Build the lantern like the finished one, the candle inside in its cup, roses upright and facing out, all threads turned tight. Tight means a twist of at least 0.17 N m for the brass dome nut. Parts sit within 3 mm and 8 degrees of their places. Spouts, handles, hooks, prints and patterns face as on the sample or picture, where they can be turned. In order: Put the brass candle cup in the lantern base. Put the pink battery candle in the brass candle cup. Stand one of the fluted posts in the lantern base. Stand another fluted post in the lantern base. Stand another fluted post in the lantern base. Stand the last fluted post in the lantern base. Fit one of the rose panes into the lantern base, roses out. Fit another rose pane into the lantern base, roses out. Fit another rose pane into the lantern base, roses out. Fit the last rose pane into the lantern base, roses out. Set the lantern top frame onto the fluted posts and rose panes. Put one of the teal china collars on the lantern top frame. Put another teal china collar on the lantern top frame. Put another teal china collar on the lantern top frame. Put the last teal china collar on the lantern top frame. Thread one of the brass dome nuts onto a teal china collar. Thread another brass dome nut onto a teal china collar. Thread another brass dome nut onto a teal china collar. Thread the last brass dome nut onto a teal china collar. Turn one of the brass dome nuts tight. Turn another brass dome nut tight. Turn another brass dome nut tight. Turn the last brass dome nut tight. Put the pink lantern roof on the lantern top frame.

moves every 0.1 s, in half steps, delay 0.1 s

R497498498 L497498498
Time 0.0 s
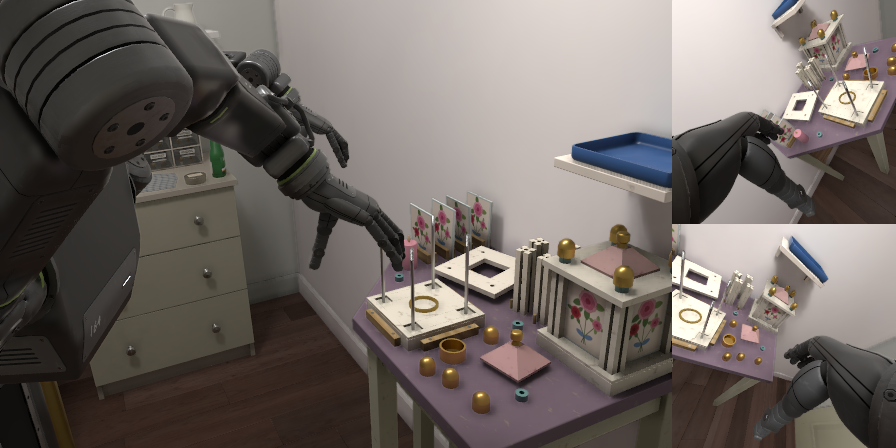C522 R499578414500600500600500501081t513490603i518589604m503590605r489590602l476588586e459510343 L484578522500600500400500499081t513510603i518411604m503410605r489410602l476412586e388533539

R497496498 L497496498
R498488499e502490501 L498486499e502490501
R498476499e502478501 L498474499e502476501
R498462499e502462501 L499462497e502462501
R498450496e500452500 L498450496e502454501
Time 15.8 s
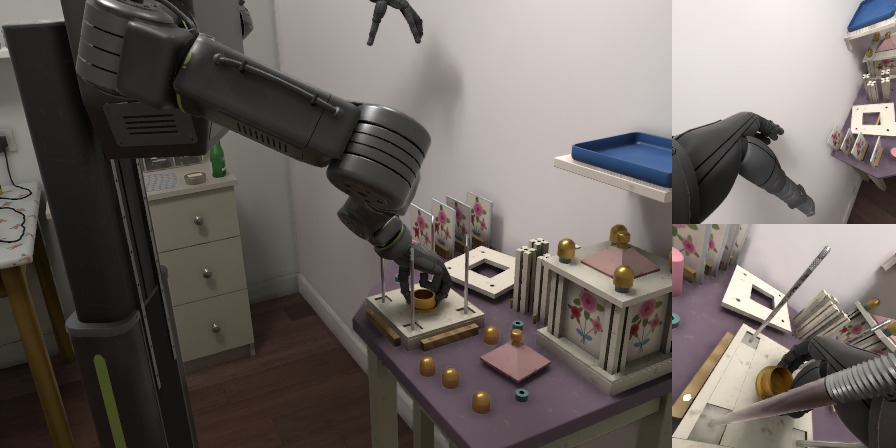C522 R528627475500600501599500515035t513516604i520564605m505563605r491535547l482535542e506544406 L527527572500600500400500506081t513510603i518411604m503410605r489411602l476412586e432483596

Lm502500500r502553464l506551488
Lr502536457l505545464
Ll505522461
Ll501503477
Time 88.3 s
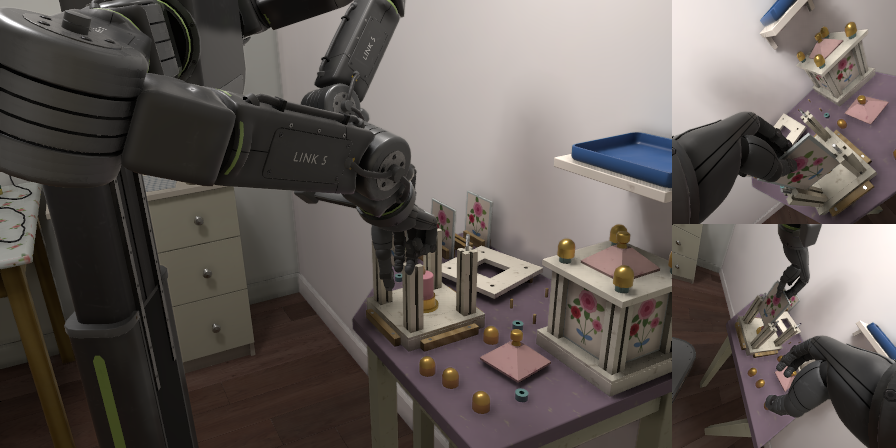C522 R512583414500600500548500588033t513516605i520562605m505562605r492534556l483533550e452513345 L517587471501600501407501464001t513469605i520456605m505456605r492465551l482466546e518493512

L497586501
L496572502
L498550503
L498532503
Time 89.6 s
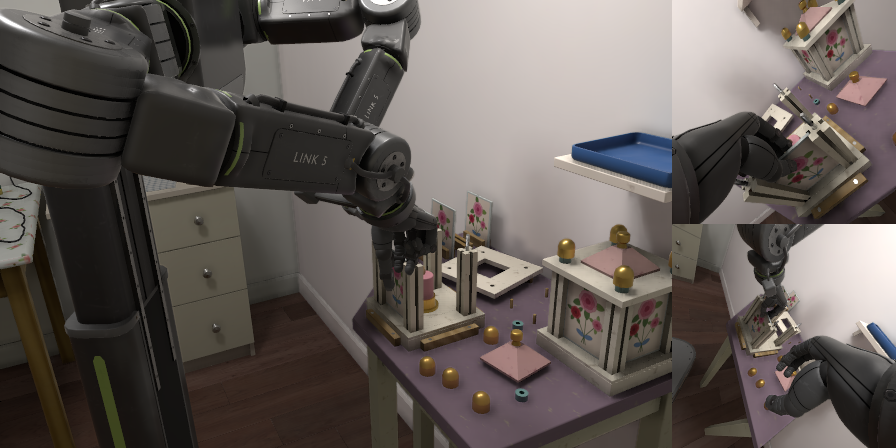C522 R512583414500600500548500588033t513516605i520562605m505562605r492534556l483533550e452513345 L517606471502600502407503464001t513469605i520456605m505456605r492465551l482466546e519509507

Lt500501500i500501500m500501500
Li500499500m500499500
Lt500501500i500498500m500498500
Lt500502500i500497500m500497500
Lt500503500i500496500m500496500
Lt500505500i500493500m500494500r500500502l500500501
Lt500502500m500495500r500501502l500501502
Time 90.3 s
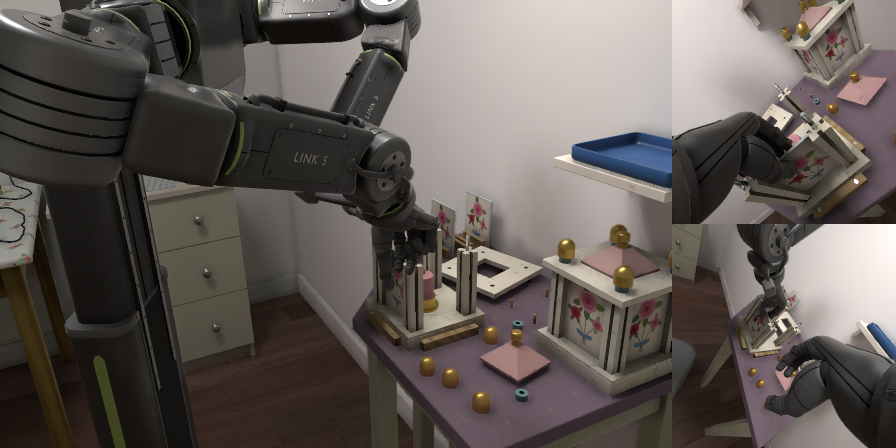C522 R512583414500600500548500588033t513516605i520562605m505562605r492534556l483533550e452513345 L517606471502600502407503464007t513472605i520453605m505453605r492465551l482466546e519509507

Lm500496500r500501504l500501502
Ll500501502
L499492502
L498480503l500500501
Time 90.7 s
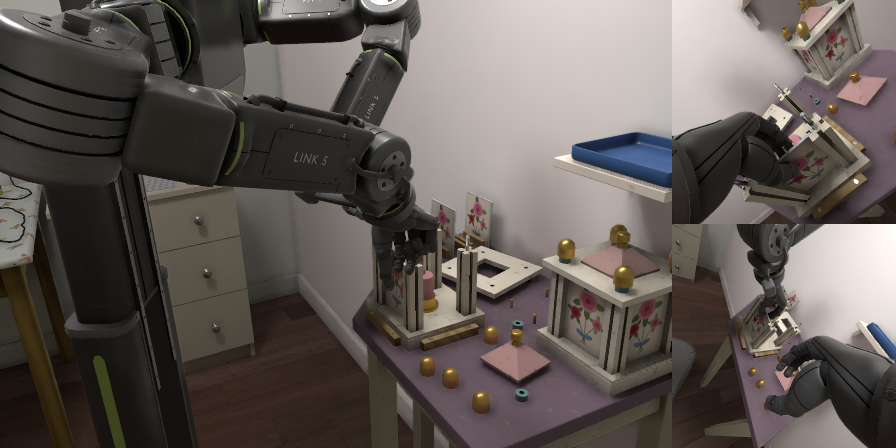C522 R512583414500600500548500588033t513516605i520562605m505562605r492534556l483533550e452513345 L517606471502600502407503464014t513474605i520447605m505448605r492466554l482467548e519509507

L501456506l500500501
L508426510r500500501
L525414524499500502500t500501500i500499500m500499500e500422550
L550418545498500503500e498418573
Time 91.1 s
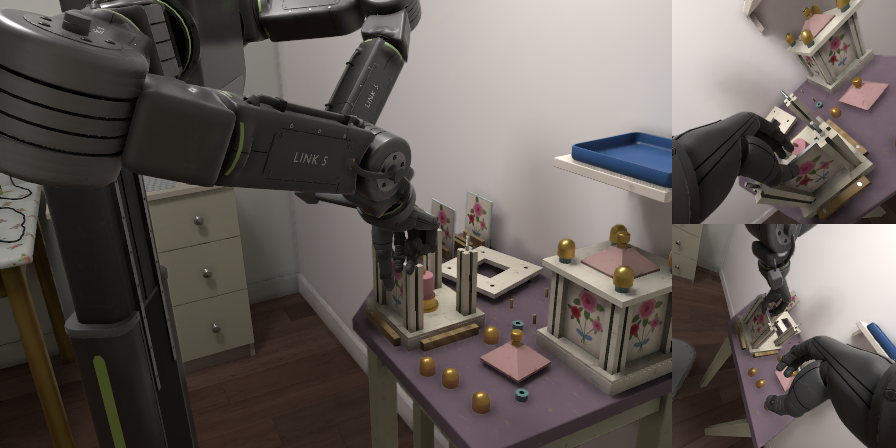C522 R512583414500600500548500588033t513516605i520562605m505562605r492534556l483533550e452513345 L518600471502600502407503463015t513474605i520447605m505447605r492466555l482467549e519505509

L572440566498498503500
L584464584498498503500
L581484599498496503500e496484619
L572494609498498503500e490500628
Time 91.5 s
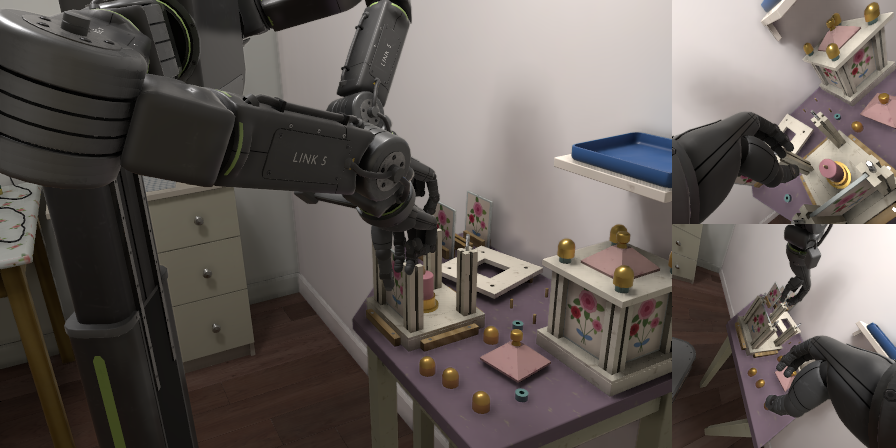C522 R512583414500600500548500588033t513516605i520562605m505562605r492534556l483533550e452513345 L528589480500600501407501463016t513475605i520446605m505446605r492466556l482467549e519493523

L558500619498498503500e482500629
L546502626e472506634
L537500630499498502500e458524647
L530500632e444542659
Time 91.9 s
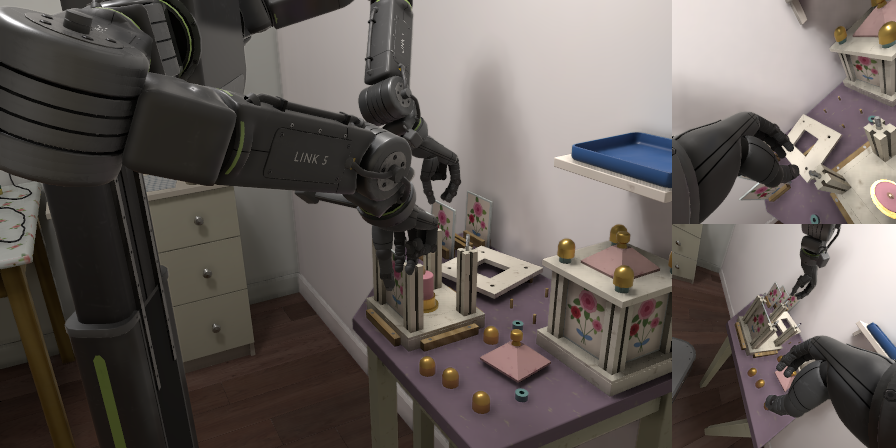C522 R512583414500600500548500588033t513516605i520562605m505562605r492534556l483533550e452513345 L539589499498600499408498462016t513475605i520446605m505446605r492466556l482467549e517492545

L527500635499498502500e427556658
L524502635e413558651
L521508636499498502500e404568631
L519518632e403568611
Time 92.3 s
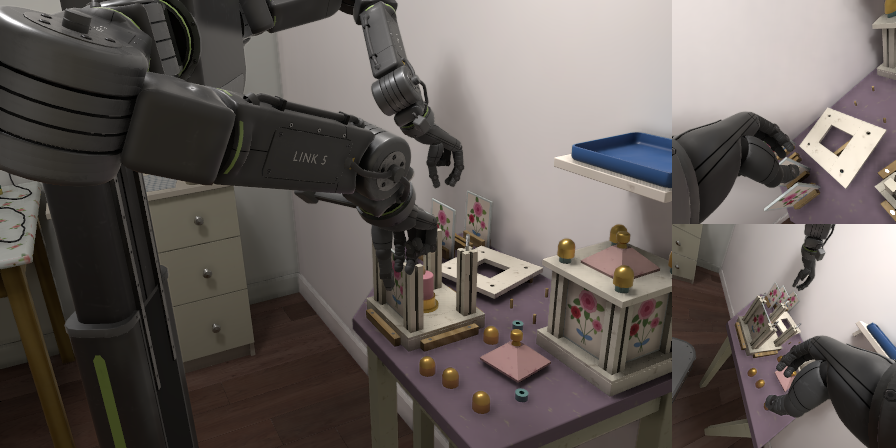C522 R512583414500600500548500588033t513516605i520562605m505562605r492534556l483533550e452513345 L545589521497600498408496461016t513475605i520446605m505446605r492466556l482467549e506500571

L516538614e420572582
Re502500501 L512566587e445578548
L507578555e472570520
L503568528e489554505
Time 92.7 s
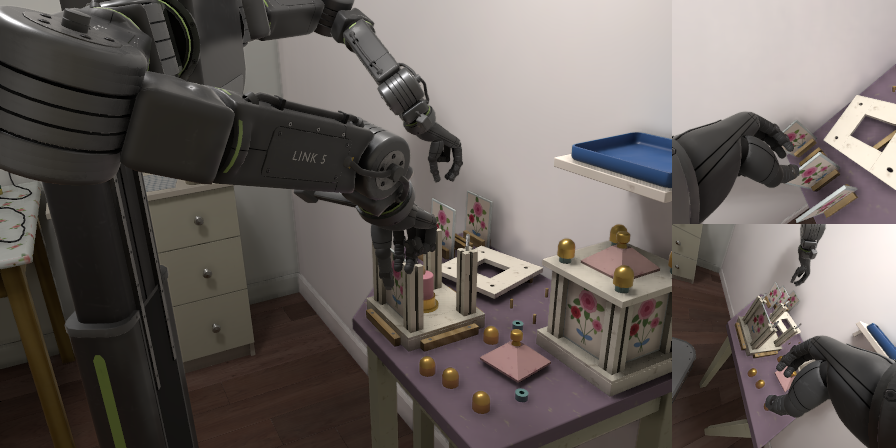C522 R512583415500600500548500588033t513516605i520562605m505562605r492534556l483533550e452513345 L548594540496600498408495461017t513475605i520446605m505446605r492466556l482467549e492512587

L499546509e503530495
L497524501e507514493
Le506506494
hold
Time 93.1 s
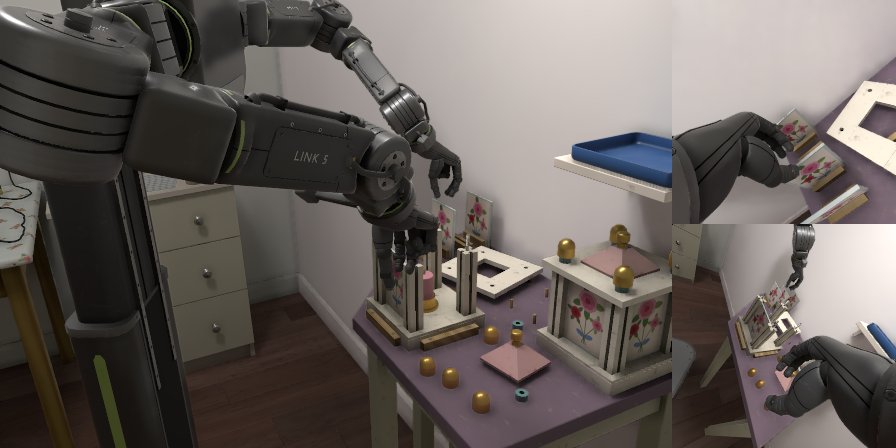C522 R512583414500600500548500588033t513516605i520562605m505562605r492534556l483533550e452513345 L549604543496600498408496461017t513475605i520446605m505446605r492466556l482467549e491518587

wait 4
L498498499
hold
hold
L498508499
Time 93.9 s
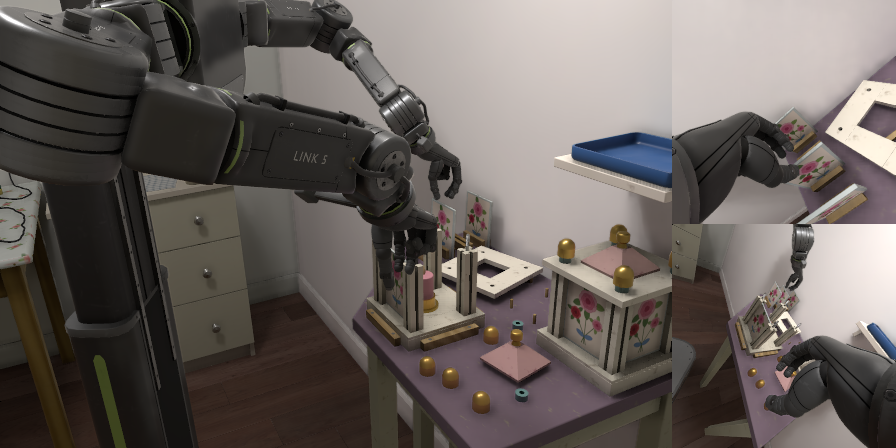C522 R512583414500600500548500588033t513516605i520562605m505562605r492534556l483533550e452513345 L548604543496600498408496461017t513475605i520446605m505446605r492466556l482467549e491519587

L498518499500498500500
L498532499
L498538499
L497538501
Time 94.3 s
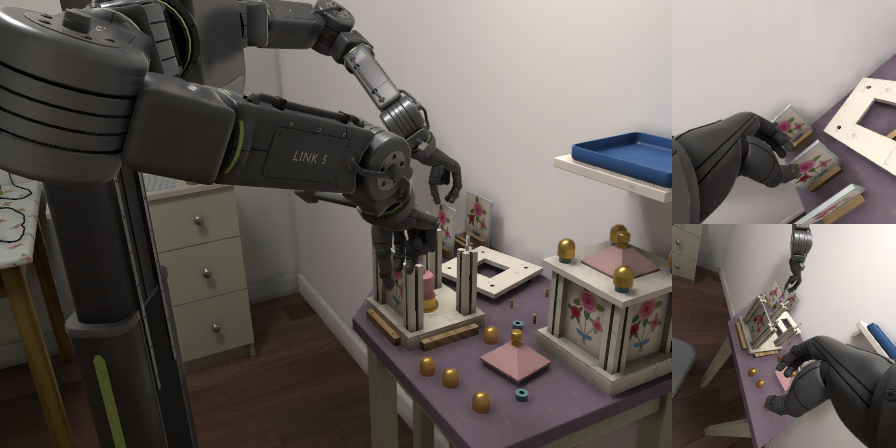C522 R512583414500600500548500588033t513516605i520562605m505562605r492534556l483533550e452513345 L549608543496600498408496460017t513475605i520446605m505446605r492466556l482467549e492520586

L497530501
hold
hold
hold
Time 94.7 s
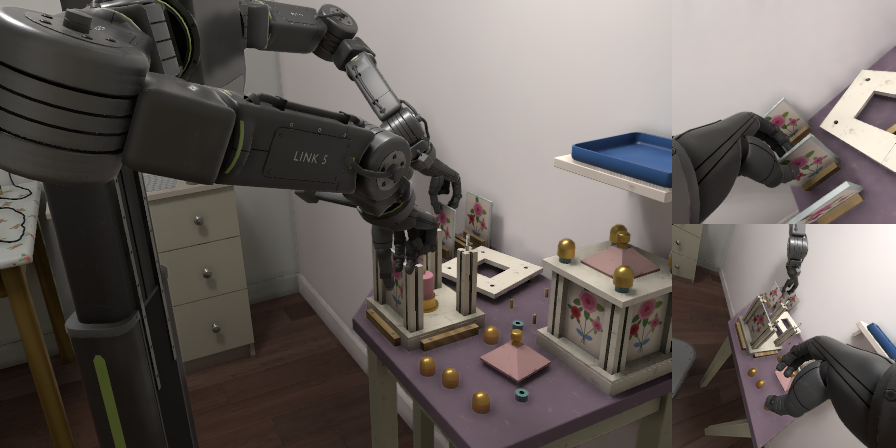C522 R512583414500600500548500588033t513516605i520562605m505562605r492534556l483533550e452513345 L549612543496600498409496460017t513475605i520446605m505446605r492466556l482467549e493523585

Lt500496500i500503500m500502500
Lt500494500i500505500m500505500
Lt500494500i500505500
Lt500494500i500505500m500505500
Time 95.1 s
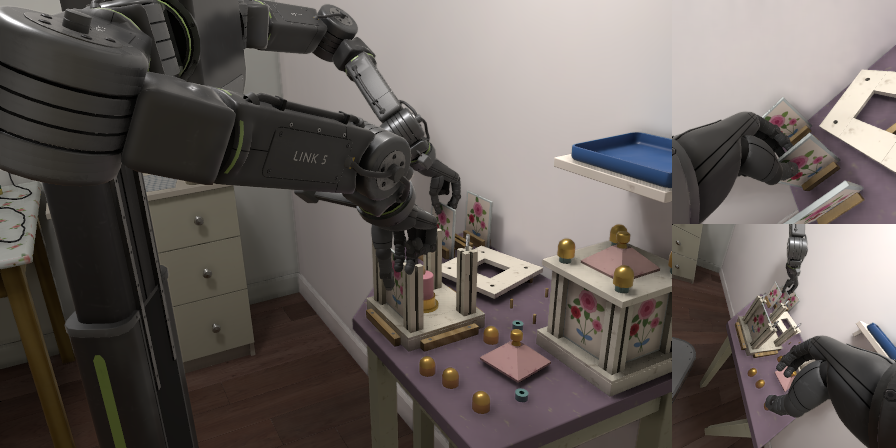C522 R512583414500600500548500588033t513516605i520562605m505562605r492534556l483533550e452513345 L548612543496600498408496460009t513471605i520450605m505449605r492466556l482467549e493523585

Lt500495500i500505500m500505500
Lt500494500i500506500m500505500
Lt500499500i499506500m500503500
L498486499t501494498i499502499m500501499r500500499
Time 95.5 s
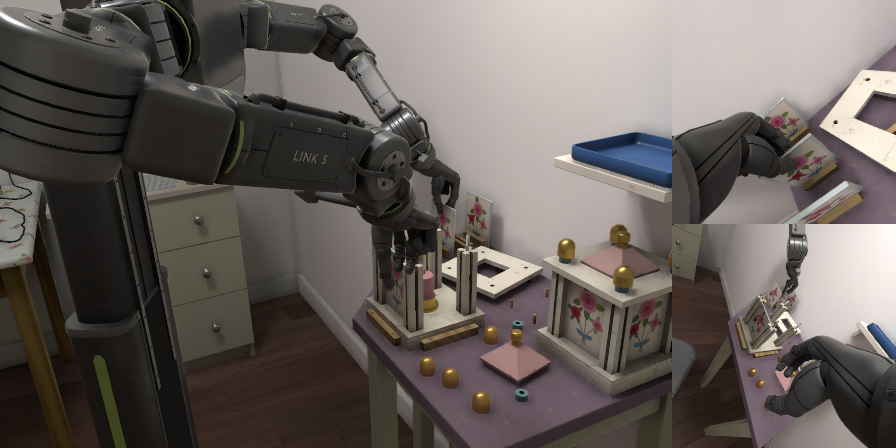C522 R512583414500600500548500588033t513516605i520562605m505562605r492534556l483533550e452513345 L549612543496600498408496460001t513468606i521454606m505454606r492466556l482467549e493523585

L498468499500502500500t501492496m500501498r500500498l501499498
L498434496500508500500t501489497i499503499m500504499r500500497
L497410491500516500500i499505499m500505499
L495408482500528500500t500492498i499506498r500500498l500500498e476456522
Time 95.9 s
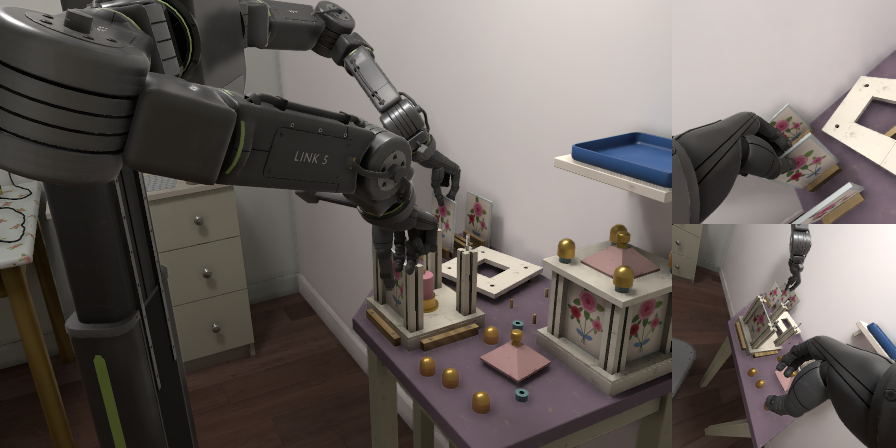C522 R512583414500600500548500588033t513516605i520562605m505562605r492534556l483533550e452513345 L549606542496600498408496462000t513467605i520454606m505454606r492466553l482467548e492521586

L495422475500538500500
L494440470500544500500
L495452468500548500500r500499498
L493458467500548500500
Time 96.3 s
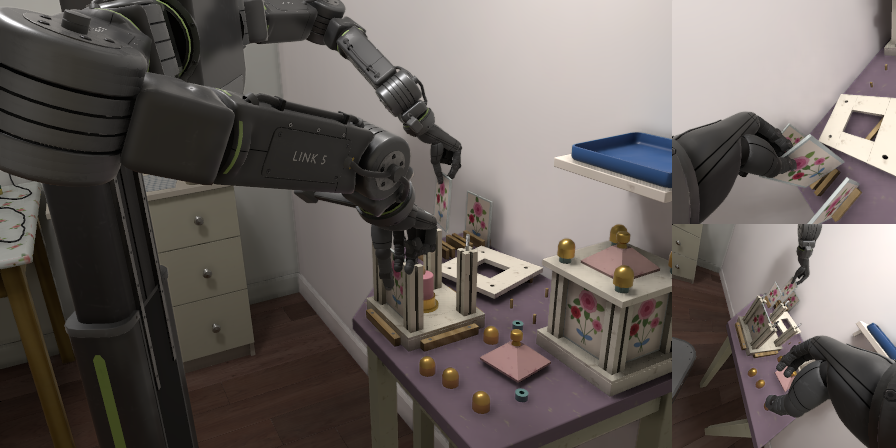C522 R512583414500600500548500588033t513516605i520562605m505562605r492534556l483533550e452513345 L548593538496600499402496483000t512467605i521455606m506454606r492466552l482467546e488514590

L493460467498548499500
L493460467498548499500
L493458467498548499500
L494458465500548500500e496476502
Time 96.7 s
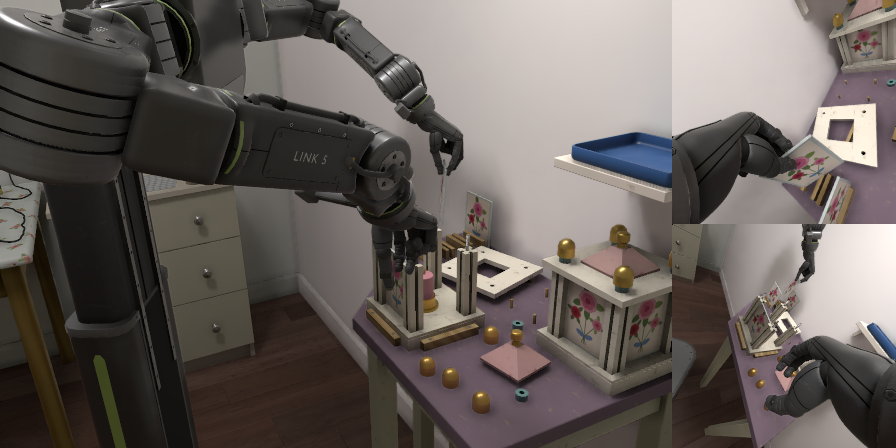C522 R512583414500600500548500588033t513516605i520562605m505562605r492534556l483533550e452513345 L547587533496600500401496510000t512467605i521455606m506454606r492465550l482467546e485512592

L494458465500548500500e496482502
L493460467498548499500e497486501
L493458467498550499500t502491497i499503499m499505497e497490501
L493458467498550499500e501486498
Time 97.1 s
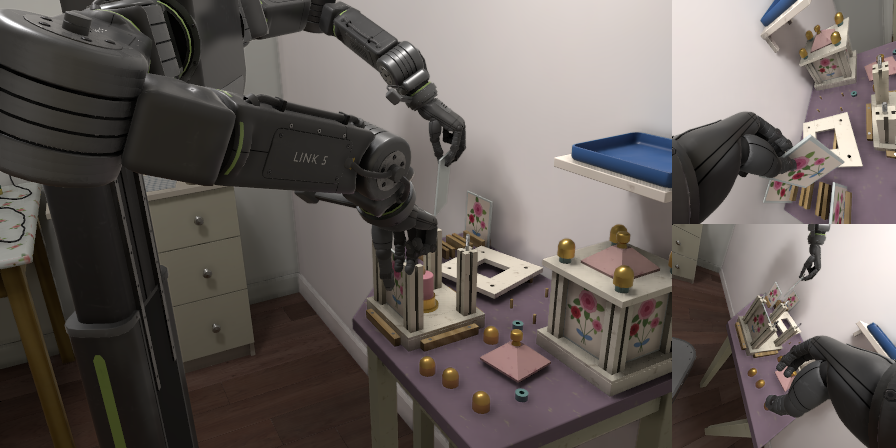C522 R512583414500600500548500588033t513516605i520562605m505562605r492534556l483533550e452514345 L546580527496600501407496538000t512467605i521455606m506454606r492465550l482467546e484509592

L495458468498550499500e505480496
L493458467498548499500e511478490
L494458465498548499500
L494460465501548498500
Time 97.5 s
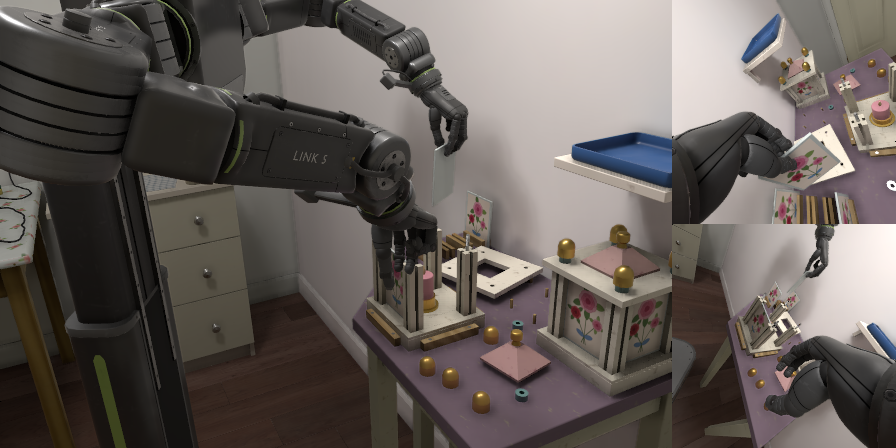C522 R512583414500600500548500588033t513516605i520562605m505562605r492534556l483533550e452513345 L546573521497600501422497562000t513467605i521454606m505455605r492465550l482467546e484506592

L493462467501548498500
L493462467498550499500
L493466467498550499500
L493468467498550499500
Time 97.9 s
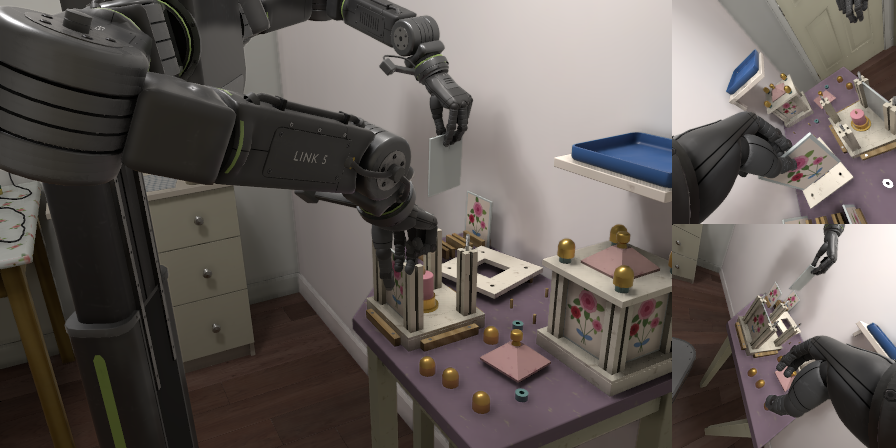C522 R512583414500600500548500588033t513516605i520562605m505562605r492534556l483533550e452513345 L545567516498600502442497581000t513467605i521454606m505455605r492465550l482467546e487503590

L493470467500548500500
L493472467500548500500
L493476467498548499500
L493480467497550501500e531496475
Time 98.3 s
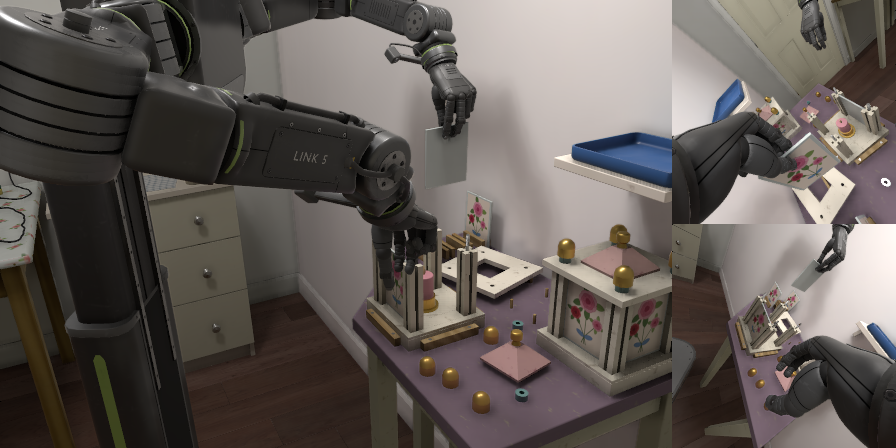C522 R512583414500600500548500588033t513516605i520562605m505562605r492534556l483533550e452513345 L544562510499600503467497594000t513467605i521454606m505455605r492465550l482467546e491502587

L493480467497550501500e533496471
L493482467500550500500
L493484467500548500500
L491486466500548500500
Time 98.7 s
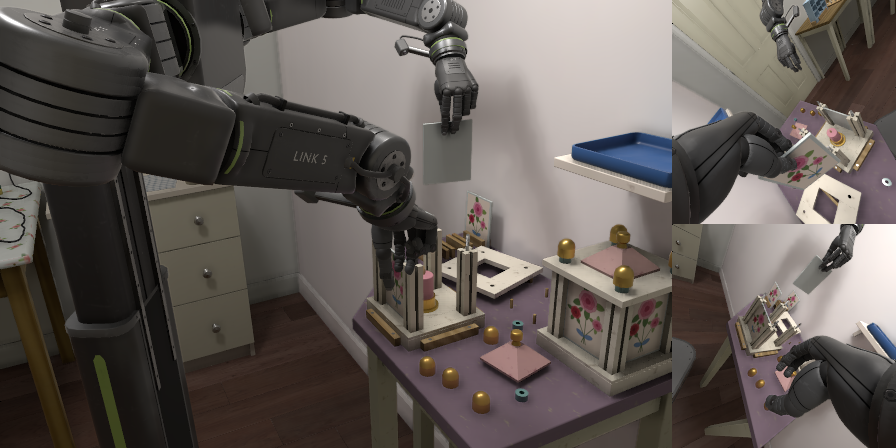C522 R512583414500600500548500588033t513516605i520562605m505562605r492534556l483533550e452513345 L543559504500600502495498600000t513467605i521454606m505455605r492465550l482467546e496502582

L493486467498548499500
L493486467497548501500
L493486467497548501500
L492488468500548500500e539498451
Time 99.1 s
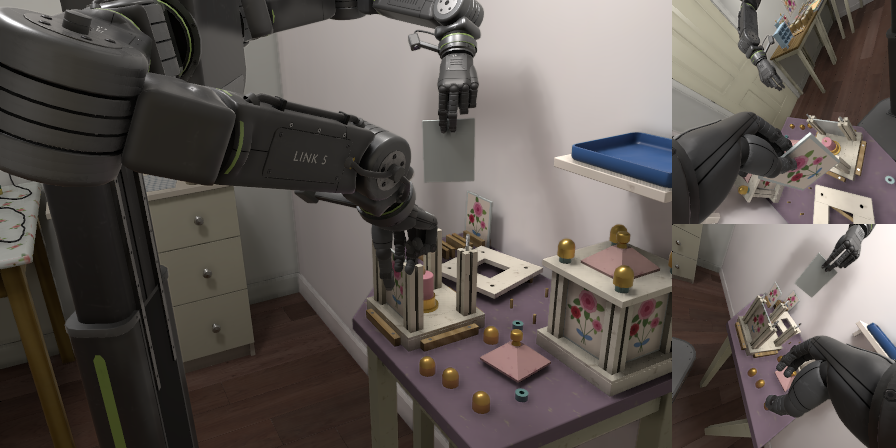C522 R512583414500600500548500588033t513516605i520562605m505562605r492534556l483533550e452513345 L543557499500600501523499597000t513467605i521454606m505455605r492465550l482467546e502503577

L492486468500548500500e535488451
L493486467500548500500e534488448
L493486467500548500500t500491497i499505498m500504498
L493486467500550500500
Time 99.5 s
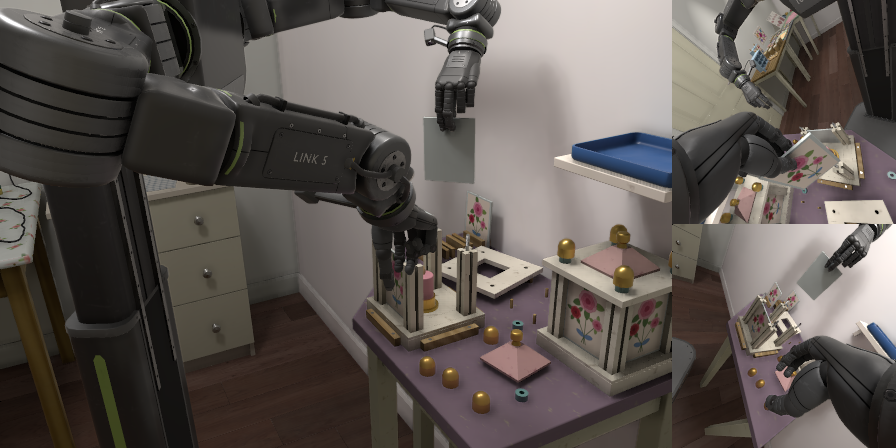C522 R512583414500600500548500588033t513516605i520562605m505562605r492534556l483533550e452513345 L542555493500600501549499587000t513467605i521454606m505455605r492465550l482467546e508502569

L493486467500550500500e532492440
L493486467499548502500e528474435
L492486468499548502500e525464433
L492488468500548500500e521450425
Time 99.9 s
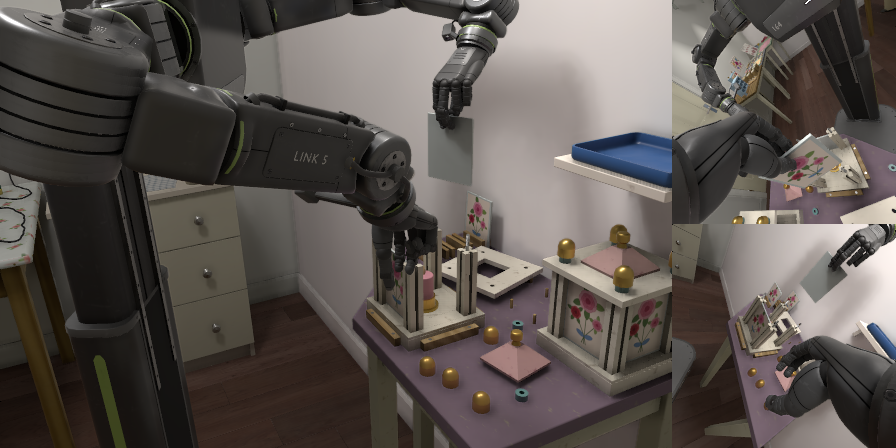C522 R512583414500600500548500588033t513516605i520562605m505562605r492534556l483533550e452513345 L541553487500600501572499570000t512467605i521455606m505454606r492465550l482467546e513501559

L492494468500548500500e515438414
L494522472500542500500e515458419
L495552478498536499500e518494433
L497574486498524499500e518526454
